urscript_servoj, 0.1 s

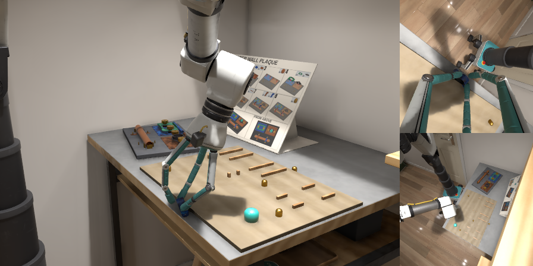R joints 79 88 -124 123 88 -55 -57, 234 -383 26, -24 29 -93, 10 96 27, 22, tips 0 -19 200, 11 7 198, -16 11 199. Torso joints 479. Base. Camera -274 -927 406, 69 66 -29, 69 -73 -1
servoj([1.3814, 1.5329, -2.1619, 2.1529, 1.5324, -0.9686, -0.9907])
rq_move(223)
set_thumb([0.000, -0.019, 0.200])
set_index([0.011, 0.007, 0.198])
set_middle([-0.016, 0.011, 0.199])
set_torso([0.479])
set_base([0.000, 0.000, 0.0000])

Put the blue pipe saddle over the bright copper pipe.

rq_move(244)
set_thumb([0.000, -0.015, 0.199])
set_index([0.011, 0.006, 0.198])
set_middle([-0.012, 0.006, 0.198])
set_base([0.000, 0.000, -0.0001])
